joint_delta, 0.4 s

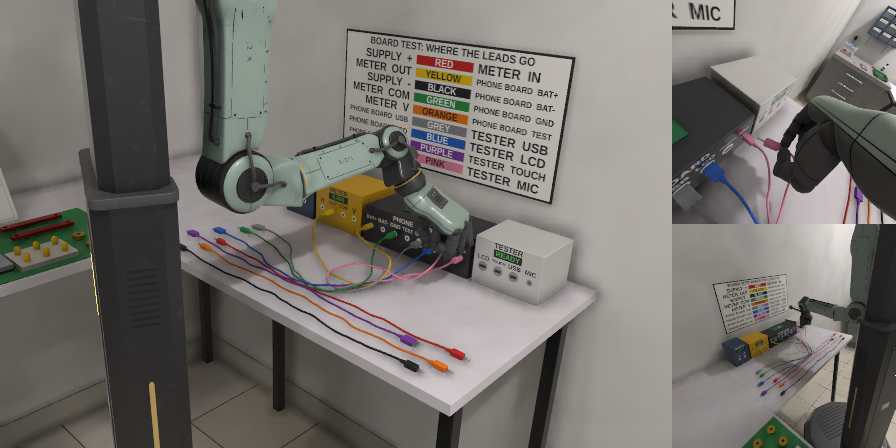R joints -19 -11 106 -30 -75 78, 493 51 80, 15 16 -98, 62 -79 -4, 0, tips 22 44 129, 26 63 131, 8 53 81, -13 50 72. Torso joints 801. Base. Camera -195 -1003 643, 36 85 -38, 93 -38 3

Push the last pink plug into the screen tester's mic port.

R629558402474548558500t501504498i501496498m500500500r500500500 B500500500
